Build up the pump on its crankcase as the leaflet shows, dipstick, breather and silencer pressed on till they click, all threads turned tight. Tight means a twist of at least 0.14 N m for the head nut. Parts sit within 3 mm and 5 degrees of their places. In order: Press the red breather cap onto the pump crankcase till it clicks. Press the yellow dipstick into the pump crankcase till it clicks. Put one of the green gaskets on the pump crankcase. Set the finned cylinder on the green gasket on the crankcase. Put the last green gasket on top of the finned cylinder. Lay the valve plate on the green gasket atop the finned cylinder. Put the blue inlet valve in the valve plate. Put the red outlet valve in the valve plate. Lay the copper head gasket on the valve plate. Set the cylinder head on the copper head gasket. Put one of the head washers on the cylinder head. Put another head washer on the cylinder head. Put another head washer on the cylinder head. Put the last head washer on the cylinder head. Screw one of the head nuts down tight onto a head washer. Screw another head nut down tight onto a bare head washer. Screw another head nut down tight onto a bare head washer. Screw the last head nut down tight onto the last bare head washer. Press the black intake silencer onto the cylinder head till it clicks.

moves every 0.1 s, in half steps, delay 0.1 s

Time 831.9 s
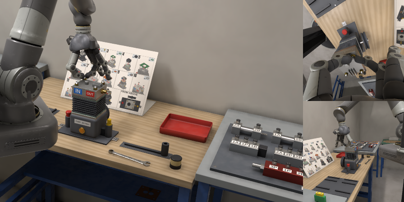C523 R449648650509598485584501554006t500484658i530608671m500512661r470595677e433526578

R500500500509596485500
R500500500507588487500
R500500500505552491500
R500500500502516496500
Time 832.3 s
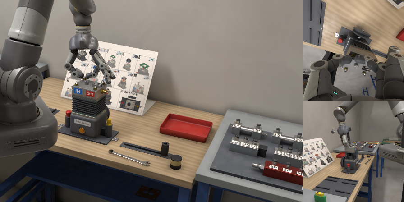C523 R449648650508599485599490489005t500484657i530608671m500513661r470595677e430526578

R500500500500502500500
hold
hold
R500500500500496500500t500503499m500494497
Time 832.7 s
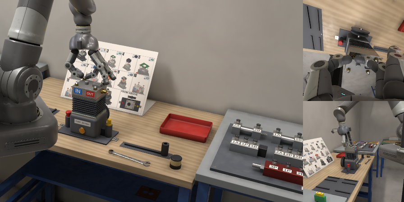C523 R449648650508599485599490486005t500484657i530608671m500513661r470595677e430526578

R500500500498488500500t500501500m500498499
R500500500497456506500t500499500m500501500
R500500500493420513500t500497500m500503500
R500500500491404515500t500496500m500504500
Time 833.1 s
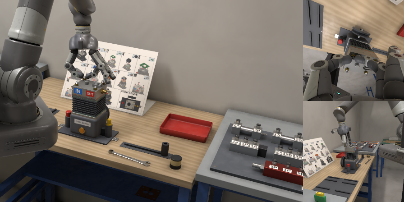C523 R449648650508599485599493511007t500483658i530608671m500513661r470595677e432526578

R500500502491404515500t500498500i500501499r500502499e520504496
R500500502491404515500i500508494m500502499r500515491
R500500500491402515500i500511492r500519489
R498500500493402515500r500520488
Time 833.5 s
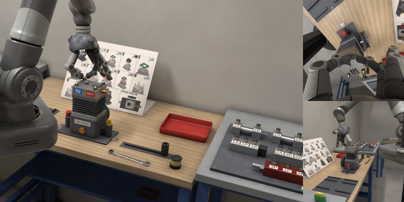C523 R449648650509598485566506575013t500481657i530609670m500517661r470603672e435527577

R498500500493404515500i500506495r500516489
R500500500491402515500i500505495r500510492
R500500500491402515500i500507494
R500500500491402515500i500508494r500503497
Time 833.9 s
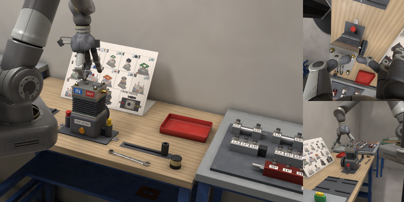C523 R449648650508599486496515599013t500481657i530618662m500517660r470622660e438527576

R500500498491402515500r500503497
R500500498491400515500r500504496
R498500498491398515500i500501499
R498500498491398515500e526506496
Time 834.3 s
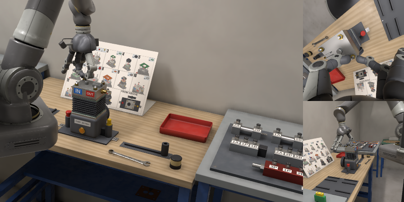C523 R449648650508599486427516567013t500481657i530623658m500517660r470622660e442528575

R500500498491398515500
R502500500491400515500
R500500500491398515500
R498500498491398515500
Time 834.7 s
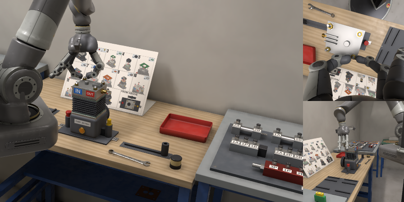C523 R448648650508599486400508495013t500481657i530623658m500517660r470622660e448530575

R500500498491398515500
R502500498491398515500e560526492
R500500500493422513500e572534491
R504500500497464506500
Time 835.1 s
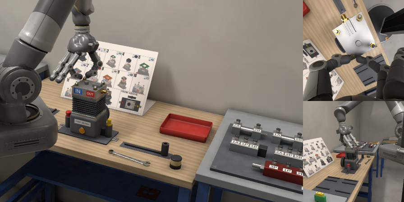C523 R448648649508599485432495427013t500481657i530623658m500517660r470622660e458534573

hold
hold
hold
Rt500505500m500495500r500503497
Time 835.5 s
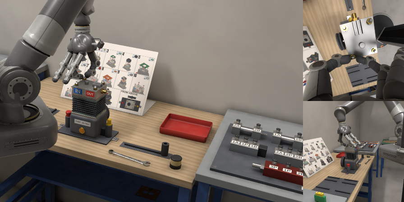C523 R448648649508599485439493421013t500481657i530623658m500517660r470622660e459535573

hold
Rm500495500
Rt500499500m500495500
Rt500500499i500501499m500498499
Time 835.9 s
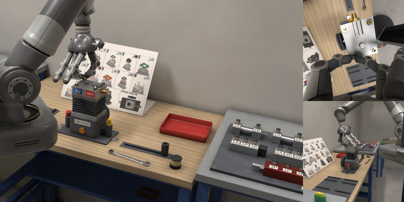C523 R449648650508599485438493422006t500484658i530623658m500513661r470621660e459535573

Rt500502498i500499500m500496497r500502498
Rt500505498i500495504m500494496r500498502
Rt500505498i500493506m500493496r500494505
R500500500502524496500t500505498i500493505m500492496r500493506e478488504
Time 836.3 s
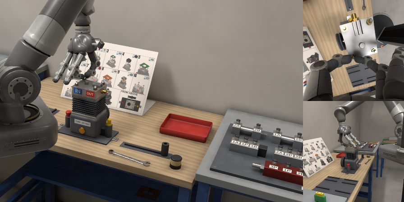C523 R449648649508599485438493422006t500483658i530617664m500512660r470619662e459535573

R498500500505566489500i500495504r500492506e442472507
R498500500509592485500i500496503r500494504
R500500500509598485500t500505497i500494504r500495503
R500500502509598487500i500497502r500496503
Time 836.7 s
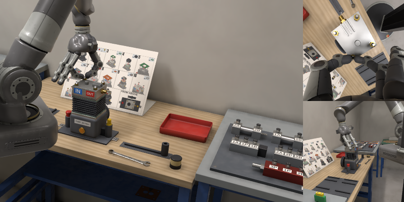C523 R448648649509599485407503462005t500483659i530611669m500512660r470610669e449530574

R500500502509598485500t500506497r500494503
R500500500509598485500i500499501r500496502
R502500500509598485500r500500499
R502500500509598485500
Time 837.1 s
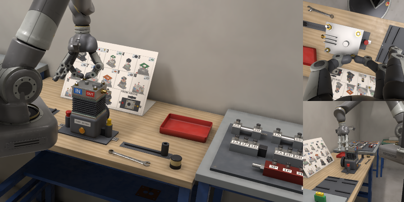C523 R448648650508599486408513536005t500483659i530607671m500512660r470600675e444529575

R500500500509598485500t500506496i500501499
R500500500509598485500
R500500500509598485500i500500499
R500500500509598485500i500497502
